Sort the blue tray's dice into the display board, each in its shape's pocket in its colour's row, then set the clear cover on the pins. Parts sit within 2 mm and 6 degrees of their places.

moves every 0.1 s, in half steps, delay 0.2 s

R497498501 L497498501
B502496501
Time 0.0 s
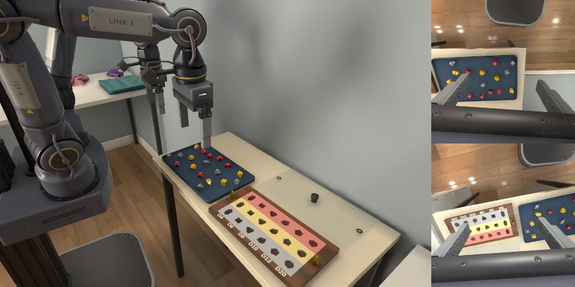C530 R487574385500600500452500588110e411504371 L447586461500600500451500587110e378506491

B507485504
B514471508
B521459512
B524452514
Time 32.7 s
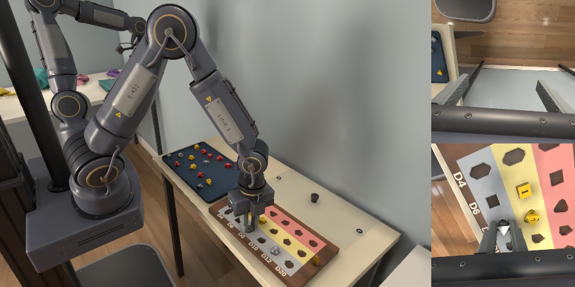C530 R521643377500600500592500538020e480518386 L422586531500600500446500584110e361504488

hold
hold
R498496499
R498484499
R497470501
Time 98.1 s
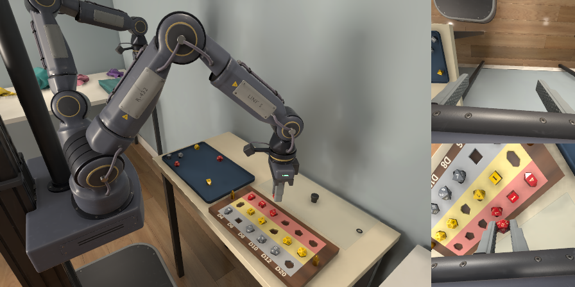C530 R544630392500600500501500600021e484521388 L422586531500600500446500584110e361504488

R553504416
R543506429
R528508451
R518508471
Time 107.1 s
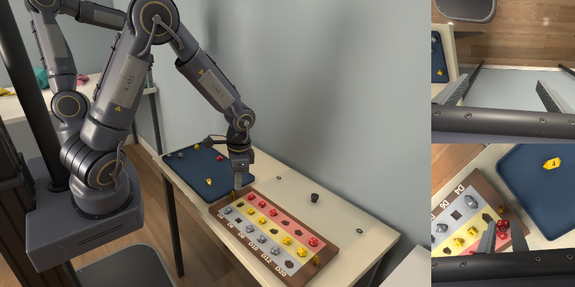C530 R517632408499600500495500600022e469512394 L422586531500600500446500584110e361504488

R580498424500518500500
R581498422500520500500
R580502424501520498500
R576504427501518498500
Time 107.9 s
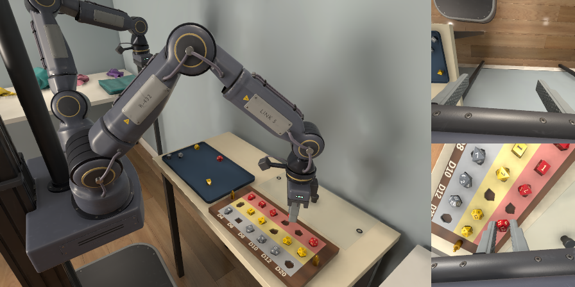C530 R551633377499600500523500597022e489525385 L422586531500600500446500584110e361504488

R505506494
R501500498
hold
hold
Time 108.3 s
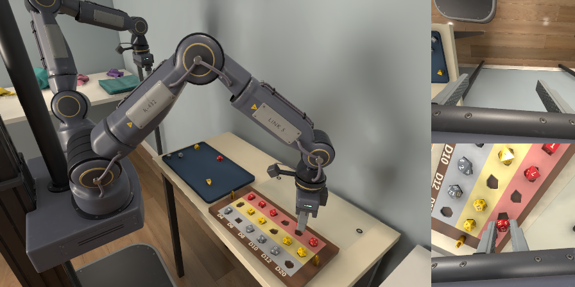C530 R554636373500600500527500596022e493530383 L422586531500600500446500584110e361504488

hold
hold
R497498501
hold
R497498501
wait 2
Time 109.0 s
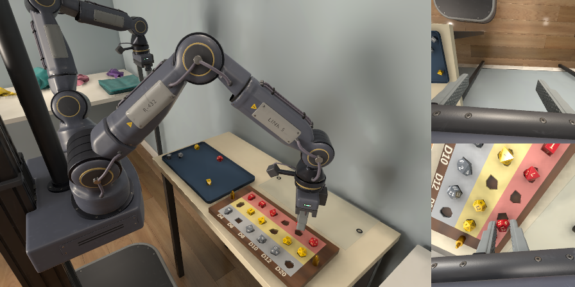C530 R554636374500600500527500596022e493529383 L422586531500600500446500584110e361504488

R498510499
R499522497
R499528497
R498526499
R498518499
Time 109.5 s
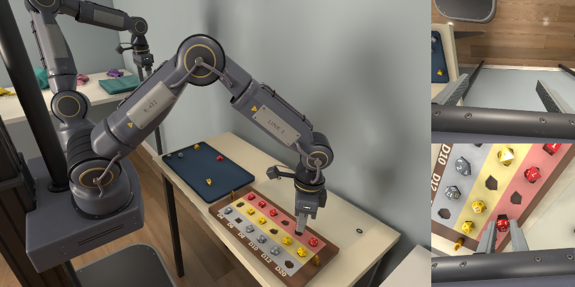C530 R554637374500600500527500596022e494531384 L422586531500600500446500584110e361504488

R498508499500500500510
R498502499500500500508
hold
hold
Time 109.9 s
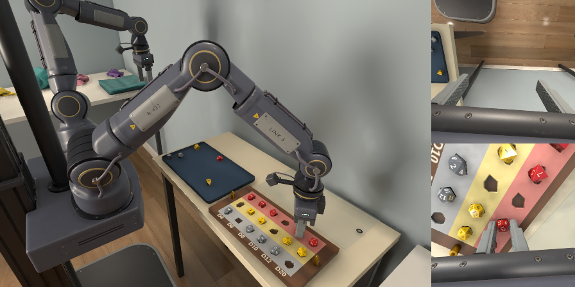C530 R554643373500600500527500596022e495533384 L422586531500600500446500584110e361504488

R498496499
R498484499
R497470501
R494458504500498500500
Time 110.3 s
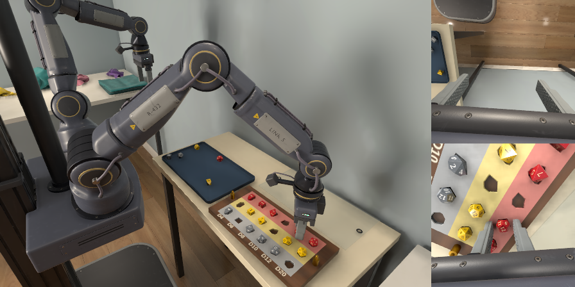C530 R554643373500600500527500596030e495533384 L422586531500600500446500584110e361504488

R489456510500496500500
R473470527500494500500
R457490547500492500500
R440498565498492499500e465470535
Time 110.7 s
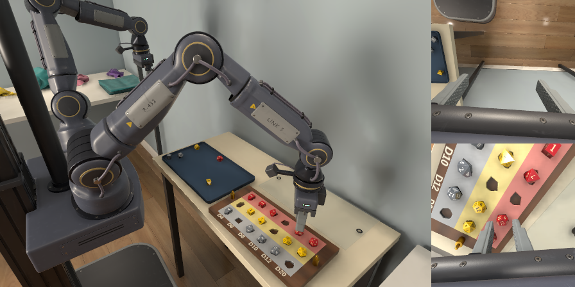C530 R553635374500600500526500597030e492528383 L422586531500600500446500584110e361504488

R429498576500492500500e459466539
R424498582500492500500
R424498582500492500500
R424498582500492500500
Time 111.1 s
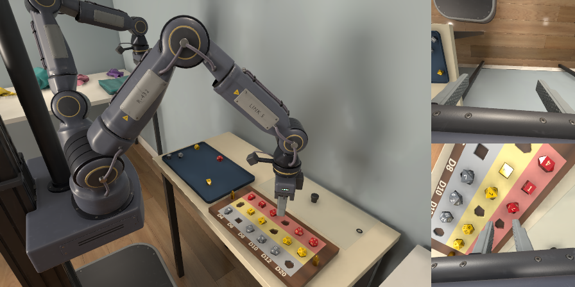C530 R541634388500600500520500598030e484521389 L422586531500600500446500584110e361504488

R425498580500492500500
R427498581500490500500
R427500581502490501500
R425500580501492503500
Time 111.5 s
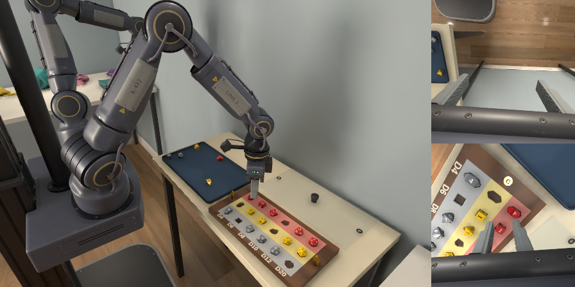C530 R525634405501600500514500599030e474515396 L422586531500600500446500584110e361504488

R426498578499492502500
R425498580500492500500
R427500579500492500500
R427500579502492501500
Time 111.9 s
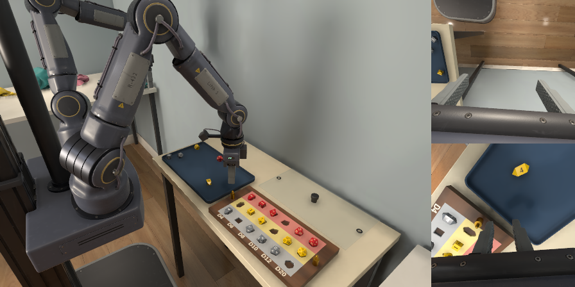C530 R511634421500600500508500600030e465513404 L422586531500600500446500584110e361504488

R424500582502490501500
R425498580500492500500
R425498580500492500500
R427500581502492501500
